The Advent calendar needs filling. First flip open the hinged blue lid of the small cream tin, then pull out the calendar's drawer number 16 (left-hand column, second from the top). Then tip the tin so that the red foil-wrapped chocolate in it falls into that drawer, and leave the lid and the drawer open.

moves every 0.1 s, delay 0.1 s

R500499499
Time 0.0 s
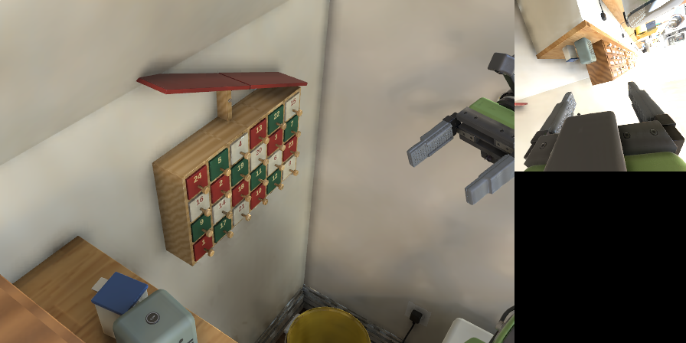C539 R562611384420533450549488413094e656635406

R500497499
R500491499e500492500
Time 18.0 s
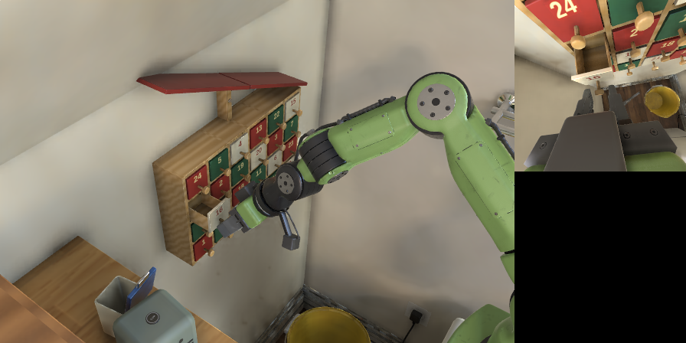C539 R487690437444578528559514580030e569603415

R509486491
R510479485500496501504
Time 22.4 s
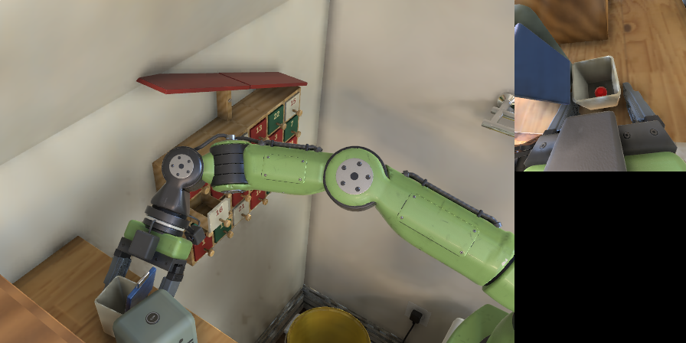C539 R453667367465565432411500546078e538624396

R499501493
hold
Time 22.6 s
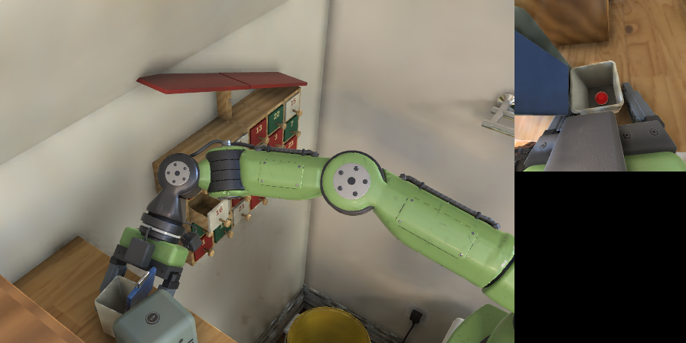C539 R452668365465564432411500546078e537624395

hold
R502498500500500500460
R502498500500500500460
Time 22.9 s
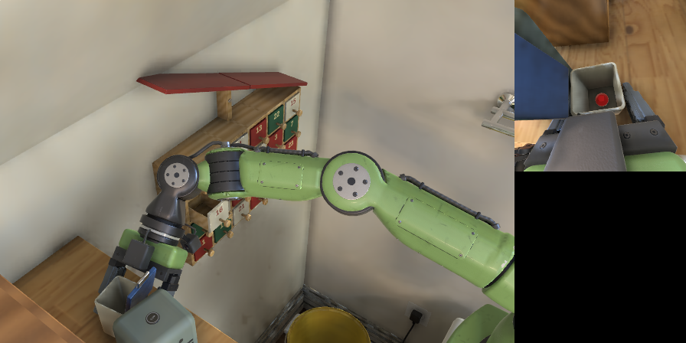C539 R452668365465564432411500546078e537624395

R502499500500500500460
hold
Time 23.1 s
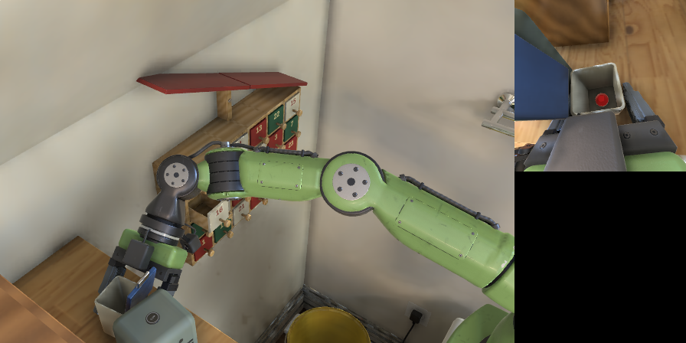C539 R452668365465565432411500546071e537624395

R502498500500500500460
R502498500500500500490
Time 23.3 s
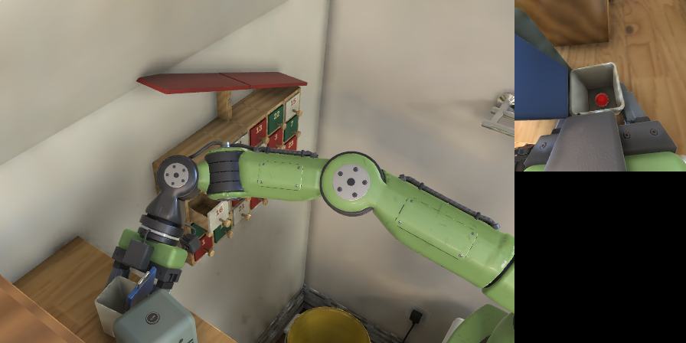C539 R452668365465565432411500546060e537624395

R502498500500500500490
R502498500500500500490
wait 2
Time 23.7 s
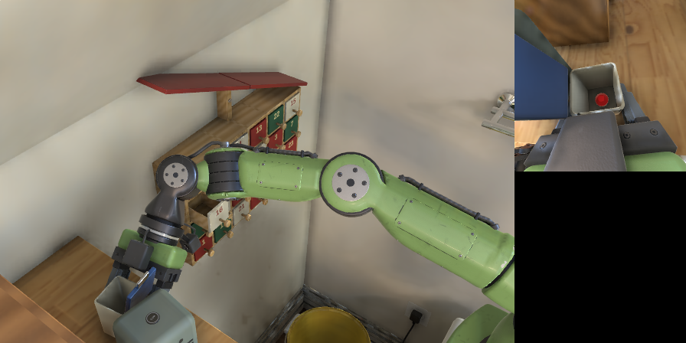C539 R452668365465565432411500546060e537624395

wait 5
R503498501
R504498501
hold
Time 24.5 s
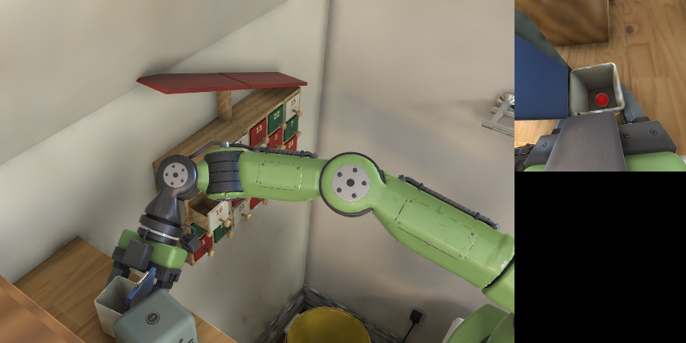C539 R452668365465565432411500546060e537624395

hold
hold
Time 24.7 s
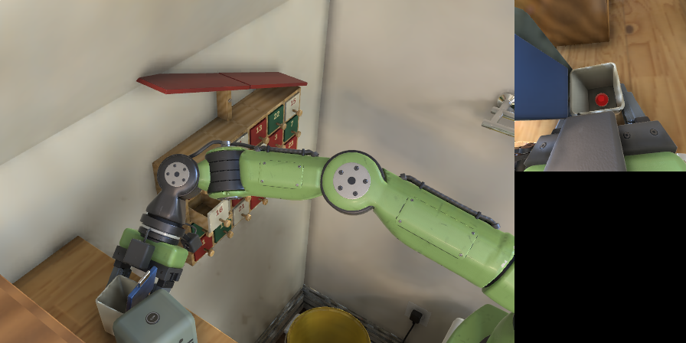C539 R452667365465565432411500546060e537624396

R504488505
R508478513
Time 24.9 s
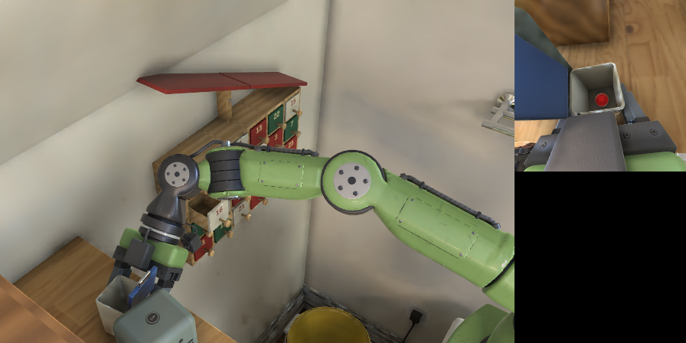C539 R452668365465565432411500546060e537624396

R515473526498502500500
R519476534496505499500
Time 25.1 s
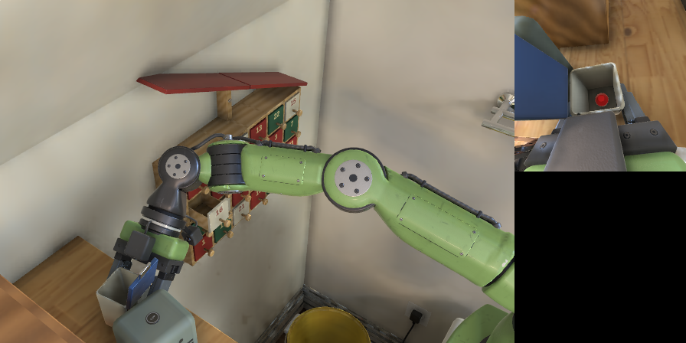C539 R453664368465565432411500546060e538622396

R517485530494509497500
R511496519492513495500
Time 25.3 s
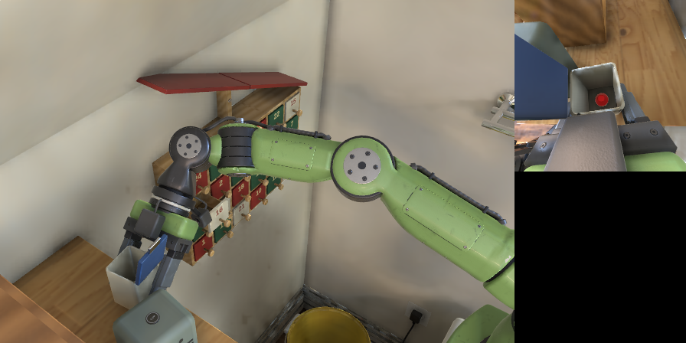C539 R457659375463563432413502549060e542620401

R506501511491515494500
R505502510491515494500
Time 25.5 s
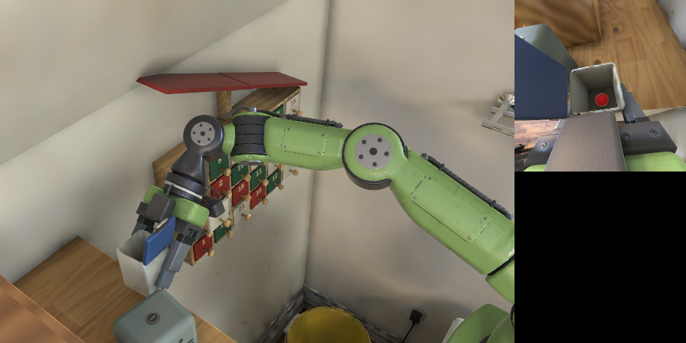C539 R459658379459561432418508556060e546618405

R505502511491515494500
R505502512490515494500
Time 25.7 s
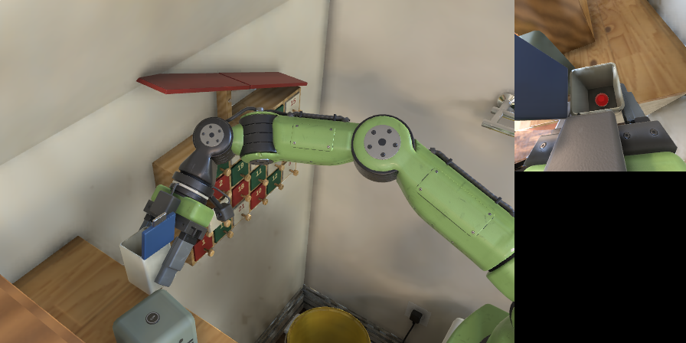C539 R459659382453558433427517566060e552617410

R505502512490515494500
R506502512491515494500
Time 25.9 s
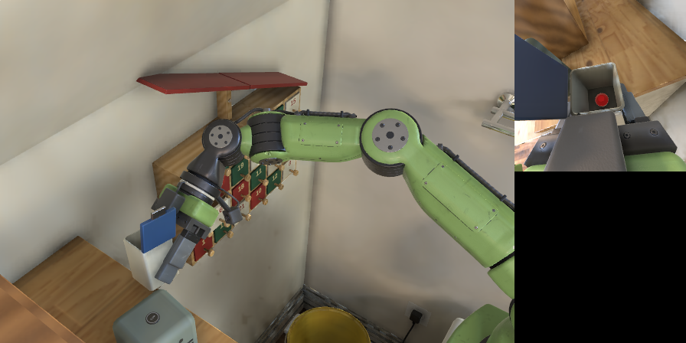C539 R460659384449555435436526572060e555617413

R506502512491515494500
R505502511491515494500e515505513
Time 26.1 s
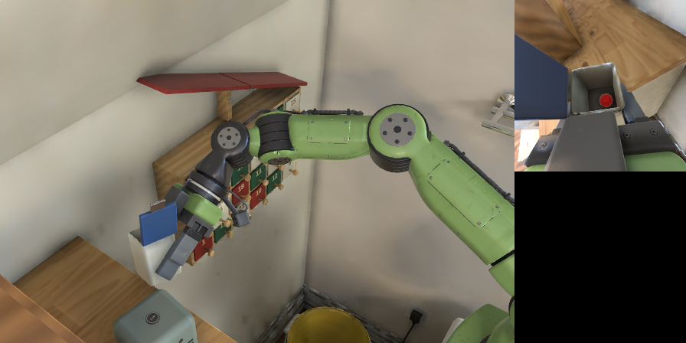C539 R461660387444554437446533577060e559617416

R505502512491515494500e515505512
R505502512491515494500
